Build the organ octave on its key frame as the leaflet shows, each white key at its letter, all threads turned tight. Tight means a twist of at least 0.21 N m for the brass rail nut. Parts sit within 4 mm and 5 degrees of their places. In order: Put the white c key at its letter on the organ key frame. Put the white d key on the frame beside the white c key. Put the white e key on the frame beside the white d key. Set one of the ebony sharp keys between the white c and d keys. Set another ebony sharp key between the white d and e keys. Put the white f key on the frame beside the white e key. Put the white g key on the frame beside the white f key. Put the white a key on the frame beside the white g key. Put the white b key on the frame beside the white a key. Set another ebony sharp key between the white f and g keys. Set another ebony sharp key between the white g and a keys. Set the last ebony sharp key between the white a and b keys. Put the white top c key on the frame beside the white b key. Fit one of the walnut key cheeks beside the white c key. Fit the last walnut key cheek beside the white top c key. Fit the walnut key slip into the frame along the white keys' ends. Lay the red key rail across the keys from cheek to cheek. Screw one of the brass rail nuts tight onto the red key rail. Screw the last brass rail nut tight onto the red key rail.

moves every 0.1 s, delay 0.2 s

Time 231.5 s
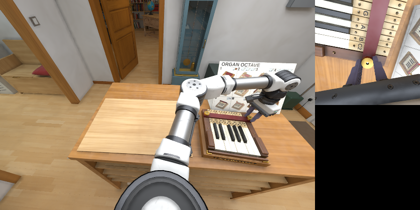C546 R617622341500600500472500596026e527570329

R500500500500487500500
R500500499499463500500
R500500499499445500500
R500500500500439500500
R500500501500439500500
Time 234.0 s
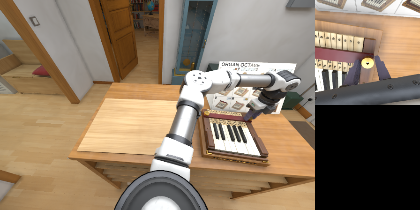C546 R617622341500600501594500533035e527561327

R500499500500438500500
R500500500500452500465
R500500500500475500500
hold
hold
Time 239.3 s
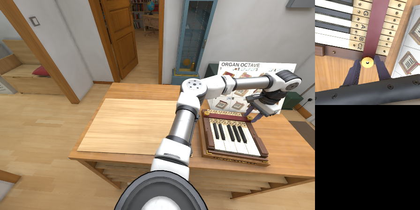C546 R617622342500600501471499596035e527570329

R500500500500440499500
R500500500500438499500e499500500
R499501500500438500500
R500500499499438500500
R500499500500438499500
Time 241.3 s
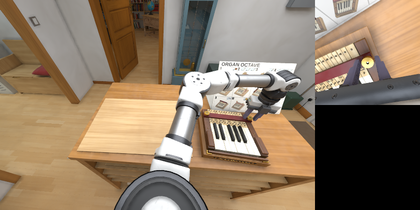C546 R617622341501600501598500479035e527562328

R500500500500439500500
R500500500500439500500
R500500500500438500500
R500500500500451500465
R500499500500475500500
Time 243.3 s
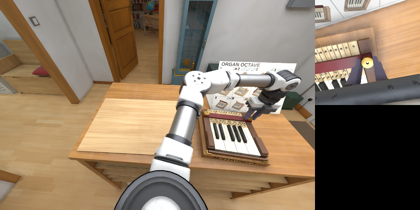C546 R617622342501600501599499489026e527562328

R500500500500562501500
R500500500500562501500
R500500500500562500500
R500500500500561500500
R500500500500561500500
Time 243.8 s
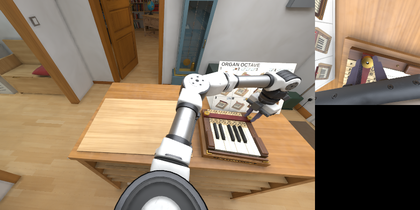C546 R617622342500600500524500403026e527565328

R500500500501562500500
R500500500501562500500
R500500500500562500500
R500500500500562500500
R500500500501562500500
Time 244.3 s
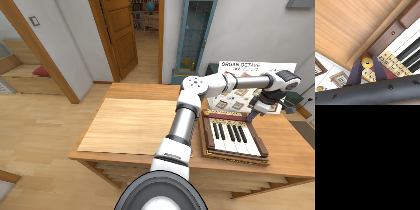C546 R617622342501600500424501435026e527567329

R500500500501561501500
R500500500500561501500
R500500500500562501500
R500500500500562500500
R500500500500562500500
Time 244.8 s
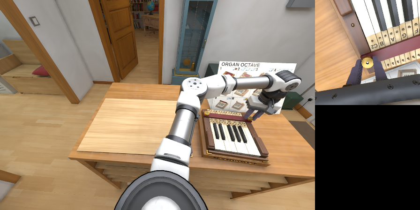C546 R617622342500600501408500538026e527569329

R500500500500548501500
R500500500500525500500
hold
hold
hold
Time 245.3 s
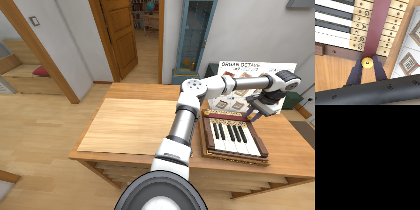C546 R617622341500600500471500596026e527570329

hold
hold
R500501500
hold
hold
R500501500500500500510
R500501500500500500509
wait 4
R500500500500488500500
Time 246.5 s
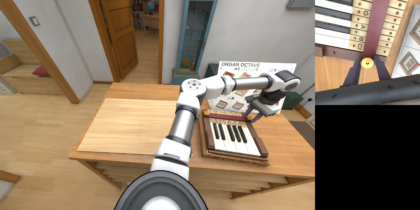C546 R617622342501600501471500596035e527570329

R500500500500468500500
R500500500500452500500
R500500500500446500500
R500500500500445500500e500502500
R500500500500445500500
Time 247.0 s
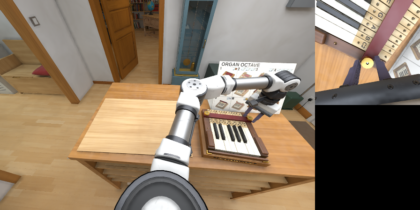C546 R617622342500600501437500578035e527570329

R500500500500446500500
R500500500500446499500
R500500500500445499500
R500500500500445500500
R500500500500446500500
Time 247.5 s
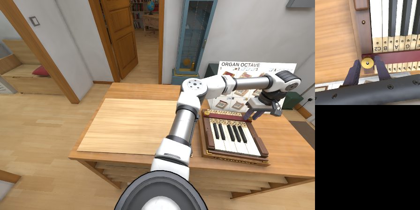C546 R617622341500600501400500501035e527569329

R500500500500446500500
R500500500500445499500
R500500500500445499500
R500500500500445500500
R500500500500446500500
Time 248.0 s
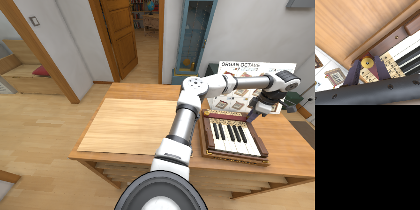C546 R617622341500600501453501412035e527568329

R500500500500458500465
R500500500500478500500
hold
hold
hold
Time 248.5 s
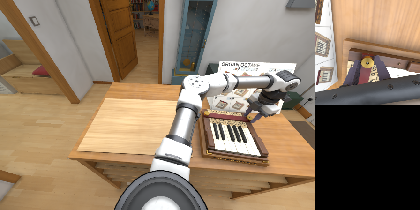C546 R617622342500600501528501404035e527566328

hold
hold
hold
R500500500500513500500
R500500500500535500500
R500500500500552500500
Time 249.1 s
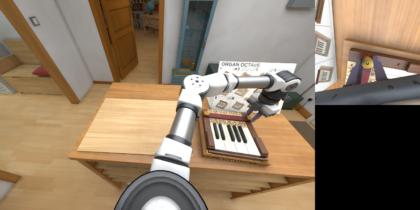C546 R617622342500600501527501404026e528566328

R500500500500559500500
R500500500500560500500
R500500500500559500500
R500500500500559501500
R500500500500560501500
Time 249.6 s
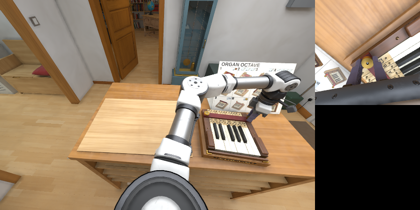C546 R617622342501600501438501422026e527567329

R500500500500560501500
R500500500500559501500
R500500500500559501500
R500500500500560501500
R500500500500547501500
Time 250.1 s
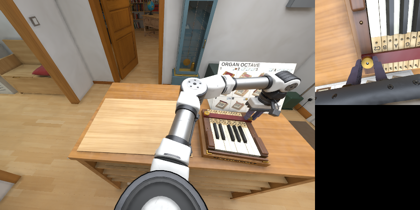C546 R617622341501600501401500517026e527569329

R500500500500525500500
hold
hold
hold
R500500500500515500500
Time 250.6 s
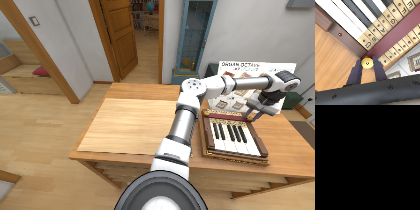C546 R617622342501600501423500564026e527570329

R500500500500530500500
R500500500500537500500
R500500500500535501500
R500500500500523501500
R500500500500510500500
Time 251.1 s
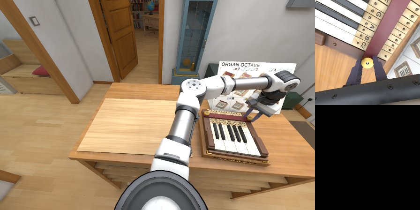C546 R617622342501600501453500588027e527570329

hold
hold
R500500500500501500510
R500500500500501500507
hold
hold
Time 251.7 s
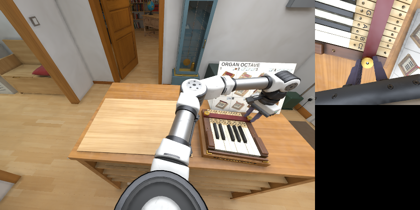C546 R617622342501600501466499594027e527570329

R500498500
R500489500
R499479500500500500540
R496470499500500500540
R492466497500500500540
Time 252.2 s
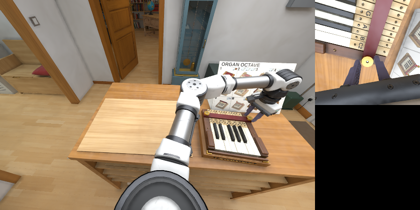C546 R617620341500600501466500594034e527570329

R483466494500500500540
R475469491500500500540
R466475489500500500540
R462480488
R459484487
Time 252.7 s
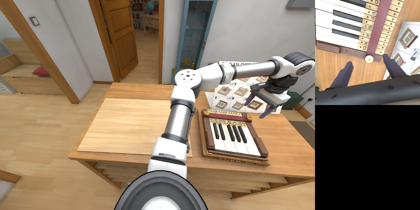C546 R609603339501600501466499594074e521561330

R458485486
R457486485e461498503
R457486485e462498501
R458486486
R460486487
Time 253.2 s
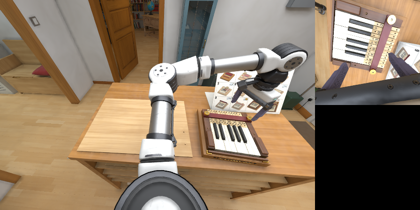C546 R587595331501600501467499594099e501557332

R467489489
R476493492
R487496496
hold
hold
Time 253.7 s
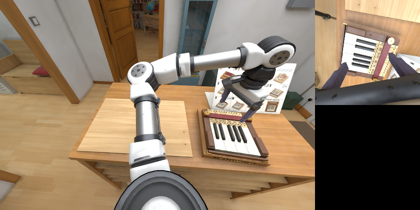C546 R571589326501600501467499594099e484555331

hold
hold
hold
hold
hold
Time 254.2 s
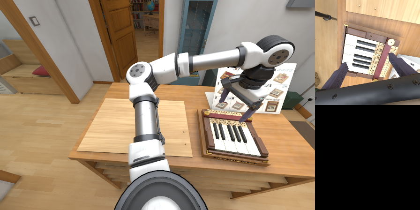C546 R570589326501600501467499594099e483555330

hold
hold
hold
hold
hold
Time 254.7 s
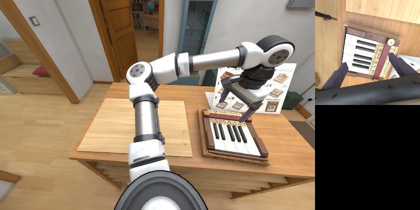C546 R570589326501600501467499594099e483555330

done
